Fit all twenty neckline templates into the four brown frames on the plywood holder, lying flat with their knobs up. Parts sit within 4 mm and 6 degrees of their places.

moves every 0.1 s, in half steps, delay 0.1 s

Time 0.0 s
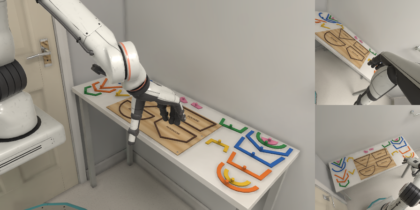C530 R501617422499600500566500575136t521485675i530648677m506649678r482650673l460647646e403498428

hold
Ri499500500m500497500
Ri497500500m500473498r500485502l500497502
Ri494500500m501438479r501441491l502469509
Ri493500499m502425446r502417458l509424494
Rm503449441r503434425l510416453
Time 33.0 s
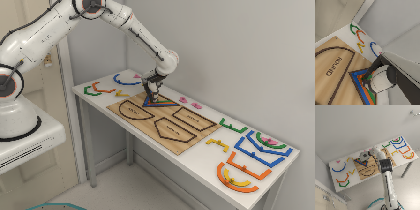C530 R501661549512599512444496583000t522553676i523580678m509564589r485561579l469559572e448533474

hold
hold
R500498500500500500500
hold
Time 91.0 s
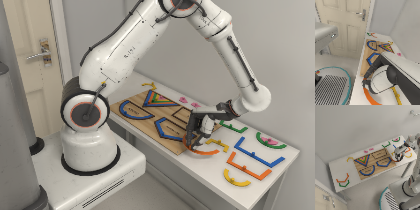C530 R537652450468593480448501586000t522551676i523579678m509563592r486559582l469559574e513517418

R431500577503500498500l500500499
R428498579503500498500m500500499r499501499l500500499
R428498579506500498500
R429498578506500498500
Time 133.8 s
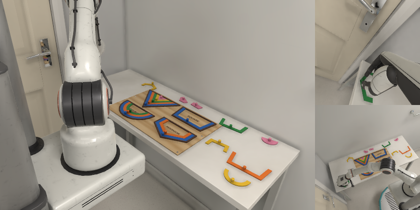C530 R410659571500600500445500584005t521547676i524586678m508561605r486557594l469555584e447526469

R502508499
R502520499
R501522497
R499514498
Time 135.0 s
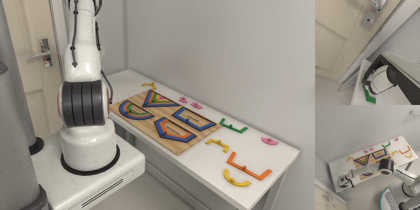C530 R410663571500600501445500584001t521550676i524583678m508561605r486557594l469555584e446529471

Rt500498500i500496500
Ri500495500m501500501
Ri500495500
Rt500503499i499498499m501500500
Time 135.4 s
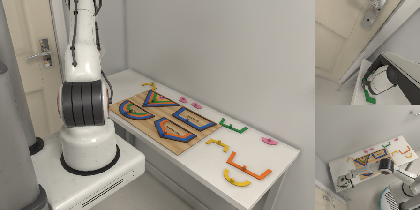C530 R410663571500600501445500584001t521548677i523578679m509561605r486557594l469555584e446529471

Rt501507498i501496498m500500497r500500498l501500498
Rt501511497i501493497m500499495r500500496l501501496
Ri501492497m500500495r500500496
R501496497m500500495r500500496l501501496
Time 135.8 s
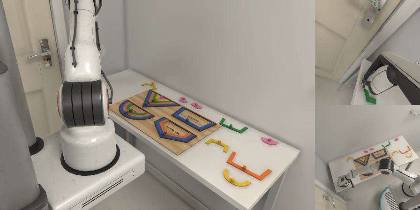C530 R410663571500600500445500584000t521550676i523577678m509561602r486557590l470556581e446529471

R501482497m500500495r500500496l501501497
R504464495i501492497m500500496r500501496l501501497
R521452481m500500496r500501496l500501497
R542450465m500500496r499501496l500501497
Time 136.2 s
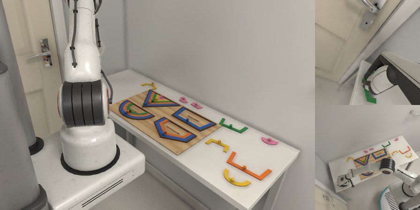C530 R411658571500600501445499584000t521550676i523577678m509562596r486558586l470558577e447527469

R562460449m500500496r499501496l500501497
R576478438501500497500m500501496l500501497
R585492432r500502498l500501498
R585498429499500498500m500502498r500502498
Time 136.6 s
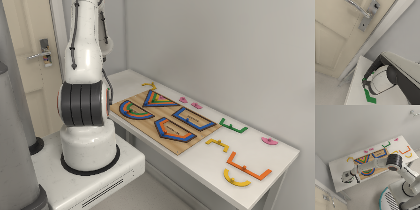C530 R425651560501600502446499584000t521550676i523577678m509563591r486558581l469559573e452517460

R583502430499500498500
R585504429501500497500
R583502430
R585502429499500498500
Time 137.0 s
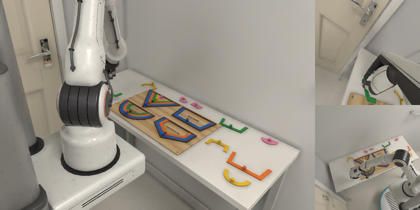C530 R443651546502600504446498584000t521550676i523577678m509564590r486560580l469560573e460510451

R582502431499500498500
R582504431
R583502430498500497500
R583502433499500496500
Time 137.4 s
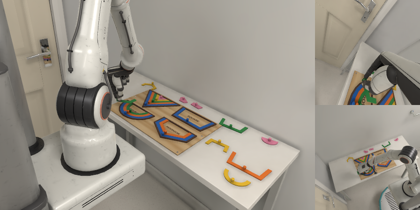C530 R461651531502600505446497584000t521550676i523577678m509564590r486560580l469560573e467506443

R585502432
R583502430499500498500
R582502431499500498500
R586502431
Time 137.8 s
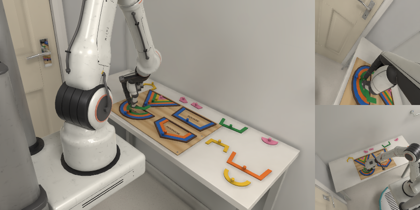C530 R479651517503600506446496584000t521550676i523577678m509564590r486560580l469560573e473503435

R586500431498500497500
R585502429
R585502432501502497500
R585502432
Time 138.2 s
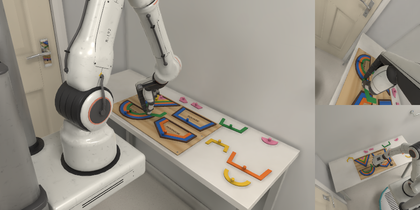C530 R497651503504600507446496584000t521550676i523577678m509564590r486560580l469560573e479502429

R583504430498500497500
R581510434
R569518445498500497500
R552526459
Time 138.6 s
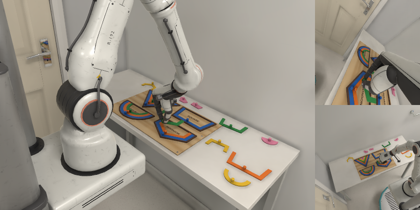C530 R515652489505599509446495584000t521550676i523577678m509564590r486560580l469560573e487503424

R528530477
R509530492
R501520497
hold
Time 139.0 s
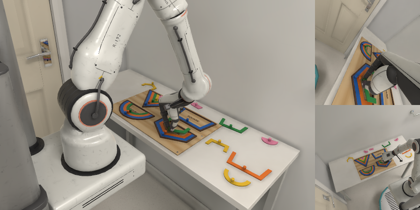C530 R520659485505600508446496584000t521550676i523577678m509564590r486560580l469560573e494507425

hold
hold
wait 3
R498500501
hold
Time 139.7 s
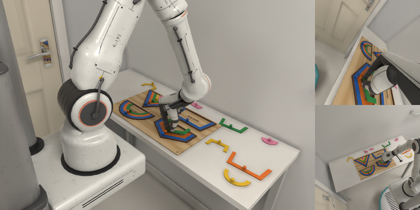C530 R520659485506600508446497584000t521550676i523577678m509564590r486560580l469560573e494507426

hold
hold
R497502499498498504500
R496504501497498507500
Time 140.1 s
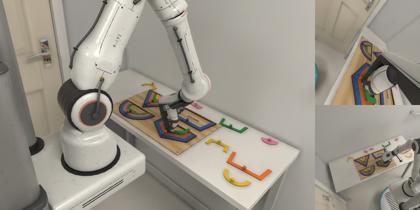C530 R520659485506600507446497584000t521550676i523577678m509564590r486560580l469560573e494507426

R497506502
R497506499499500503500
hold
R498500497498500501500
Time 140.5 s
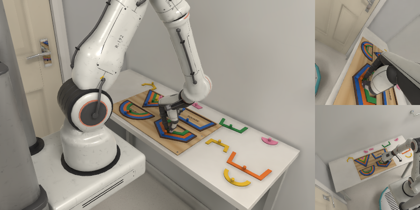C530 R519661485502600506446496584000t521550676i523577678m509564590r486560580l469560573e496508428

R500500500494500506500
R503500501491500508500
R504500502491500508500
R501500502494500506500
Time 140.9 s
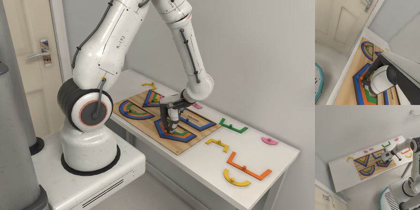C530 R519661485498600501446498584000t521550676i523577678m509564590r486560580l469560573e498509429

R500500500498500504500
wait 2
Rt501507498i501494498r500501499
Rt500502499i500498499
Rt500499500i500501500r500499500
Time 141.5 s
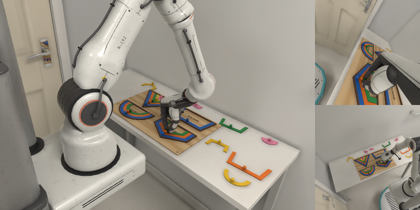C530 R519661486495600499446498584000t521550676i523578678m509564590r486560580l469560573e499511430

Rt500499500i500501500r500499500
Rt500498500i500502500
Rt500498500i499502500
Rt500498500i499503500
Ri499505500m500498504r500499502l501498503
R499496498t501500500i499505500m500499505r500499505l501497504
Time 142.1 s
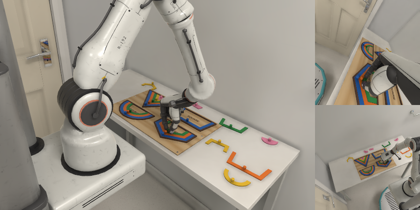C530 R519661486495600499446498584004t521546676i523580678m509564590r486560580l469560573e499511430

R499482498m500499510r500499505l501496505
R503466493i500502501m500499508r500499509l500498507
R522464471497498502500m499502505
R542472448493496507500m499500503r499499506l500501504
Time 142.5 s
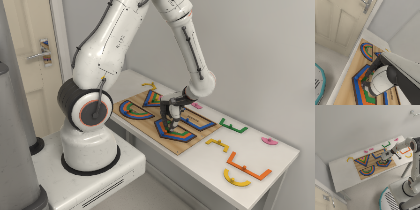C530 R519658485495600499446498584006t521546676i522586678m509562600r486558587l470555579e497509428

R559484430492496510500t500500501m500500503r499500503l501500503
R565494421492498513500m500499504
R569500416491496511500r500500501
R566502418489496509500
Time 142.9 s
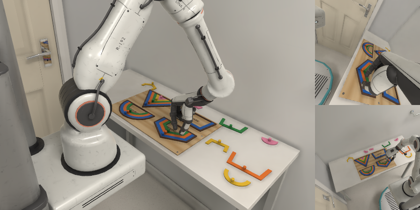C530 R530653471489599495444498583006t521546677i522586679m509562604r486557593l470555584e502510423

R566502418489496509500
R569502416489496509500
R567502417489494509500
R566500418488494510500
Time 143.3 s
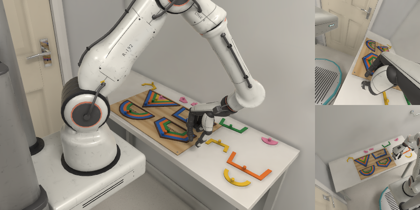C530 R545653454482598489442498581006t521546677i522586679m509562605r486557594l470555584e513516417

R566502418488496510500
R565502421489496509500
R566504418489496509500
R564506419488496508500
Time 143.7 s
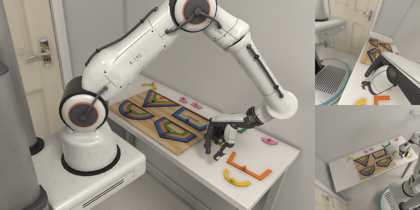C530 R559653436475595483439498579006t521546677i522586679m509562605r486557594l470555584e523525412

R556512429490496507500
R542516448492496506500
R527518465493496504500
R514518478495496503500
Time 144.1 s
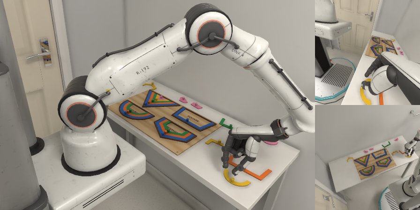C530 R571655421469592477438499578006t521546677i522586679m509562605r486557594l470555584e532536407

R505514489
hold
hold
R498498501499500498500
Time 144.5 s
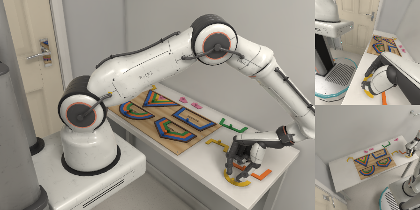C530 R573658418468591475436499577006t521546677i522586679m509562605r486557594l470555584e535541407

hold
R497498499
hold
hold
hold
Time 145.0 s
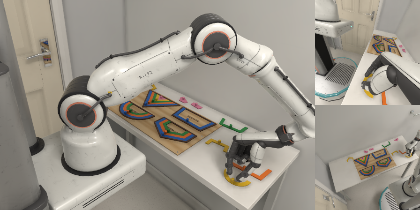C530 R573658418469591474436500577006t521546677i522586679m509562605r486557594l470555584e535541407

R496498501
hold
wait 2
R497508499
R499516498
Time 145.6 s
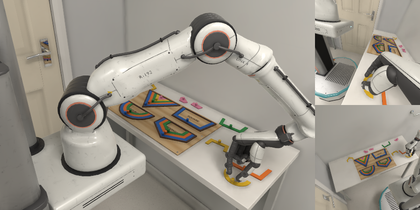C530 R573658418469591474436500577006t521546677i522586679m509562605r486557594l470555584e535540407

R499520498
R497516499
hold
R498500501
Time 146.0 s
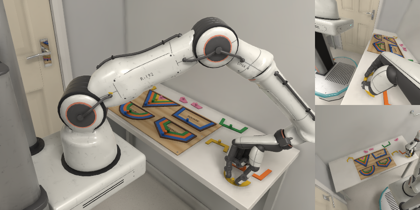C530 R573662418468591474436500577006t521546677i522586679m509562605r486557594l470555584e536543407

hold
hold
Rt500504500i500496500
Rt499506500i500494500
Rt500506500i501493500
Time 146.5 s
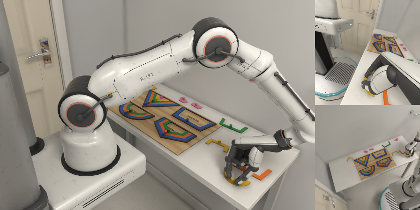C530 R573663418469591474436500577003t522548677i522584679m509562605r486557594l470555584e536543407

Rt499506499i500498499
Rt500502499i501496499
Rt500505498i501493498m500500499r500500499l500500499
Rt501508498i502488497m500499495r500500496l501501496
